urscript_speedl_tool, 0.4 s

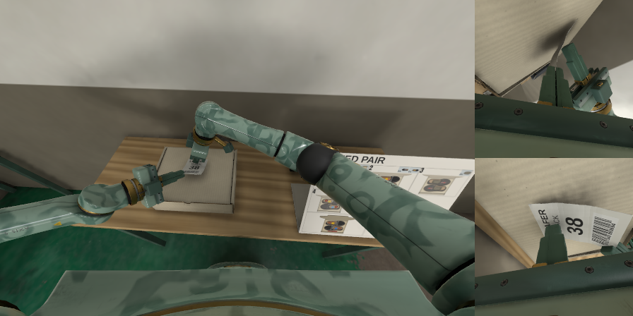R -150 468 341, -37 93 1, -4 -1 -100, 0. L -188 448 266, 66 41 63, -11 -77 63, 0. Base. Head 0 53. Camera 1377, 0 80 60, 100 0 0

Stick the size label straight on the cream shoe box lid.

speedl(in_tool([0.003, 0.000, 0.005, 0.00, 0.00, 0.00]), a=5) # right
rq_move(255) # right
speedl(in_tool([0.000, 0.000, 0.000, 0.00, 0.00, 0.00]), a=5) # left
rq_move(254) # left
set_base([0.000, 0.000, 0.000])
set_head([0.00, 0.00])
